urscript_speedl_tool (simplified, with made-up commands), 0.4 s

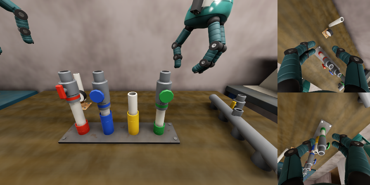R 132 38 259, -16 99 -6, 51 3 -86, 44, tips 0 -31 145, 12 30 146, -12 30 147. L -311 -16 257, 0 90 43, 64 -32 69, 45, tips 0 32 146, 12 -30 147, -12 -30 146. Base. Head 0 25. Camera 264, 0 42 91, 100 0 0

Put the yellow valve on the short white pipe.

right: speedl(in_tool([0.219, 0.053, 0.014, 0.13, 0.35, -0.42]), a=5)
right: rq_move(166)
right: set_thumb([0.000, 0.000, 0.000])
right: set_index([0.000, 0.000, 0.000])
right: set_middle([0.000, 0.000, 0.000])
left: speedl(in_tool([0.000, 0.000, 0.000, 0.00, 0.00, 0.00]), a=5)
left: rq_move(164)
left: set_thumb([0.000, 0.000, 0.000])
left: set_index([0.000, 0.000, 0.000])
left: set_middle([0.000, 0.000, 0.000])
set_base([0.000, 0.000, 0.000])
set_head([0.00, 0.00])
